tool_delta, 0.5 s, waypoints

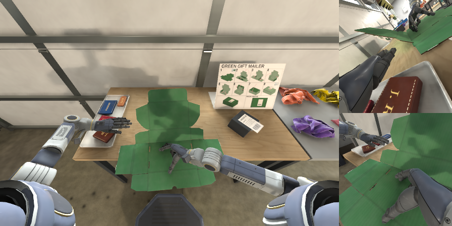R -18 599 212, -63 74 -25, -37 1 93, 96, tips 15 -12 123, 24 106 124, 6 106 125, -10 41 66, -22 39 60. L -312 629 384, 44 90 9, -88 44 -17, 30, tips 56 -104 75, 27 -144 96, 5 -154 102, -18 -145 97, -40 -123 85. Base. Head 0 49. Camera 1401, 0 75 66, 100 0 0

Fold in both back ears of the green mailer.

R493497506503499503500t500500499i500500500m494493501r500500500l500500500 L522502507485502503501t500500500i500500500m500500500r500500500l500499500 E500500
